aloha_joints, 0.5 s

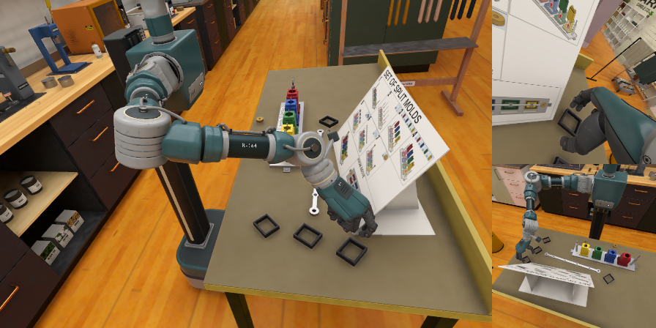R joints 105 63 -123 93 58 -50 73, 609 -376 920, 2 2 -100, 90 -44 1, 58, tips 15 10 124, 24 83 126, 7 83 125, -10 40 66, -21 39 59. Torso joints 691. Base. Camera 551 -836 1481, -27 73 -62, 96 23 -14
[1.836, 1.108, -2.155, 1.625, 1.019, -0.880, 1.267, 0.61, 0.015, 0.010, 0.124, 0.024, 0.083, 0.126, 0.007, 0.083, 0.125, -0.010, 0.040, 0.066, -0.021, 0.039, 0.059, 0.691, 0.000, 0.000, 0.000]

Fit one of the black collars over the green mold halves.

[1.751, 1.054, -2.151, 1.490, 1.001, -0.888, 1.348, 0.60, 0.015, 0.010, 0.124, 0.024, 0.083, 0.126, 0.007, 0.084, 0.125, -0.010, 0.040, 0.066, -0.021, 0.039, 0.059, 0.691, 0.000, 0.000, 0.000]
